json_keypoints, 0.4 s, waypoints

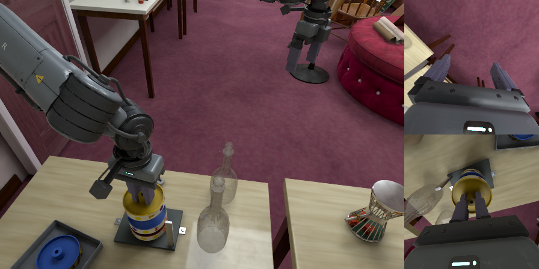R 489 -211 141, 0 0 -100, -83 -56 0, 20. L 461 362 274, 0 0 -100, 0 100 0, 94. Base. Camera 811 -326 627, -55 48 -68, 64 77 3
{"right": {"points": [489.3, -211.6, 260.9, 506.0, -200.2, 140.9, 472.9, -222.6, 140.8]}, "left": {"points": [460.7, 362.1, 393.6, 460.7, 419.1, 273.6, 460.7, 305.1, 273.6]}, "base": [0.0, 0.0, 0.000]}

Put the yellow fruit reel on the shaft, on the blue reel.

{"right": {"points": [489.5, -212.3, 255.5, 498.4, -206.5, 135.6, 481.7, -217.8, 135.5]}, "left": {"points": [460.8, 362.1, 393.6, 460.8, 419.1, 273.6, 460.8, 305.1, 273.6]}, "base": [0.0, 0.1, 0.000]}
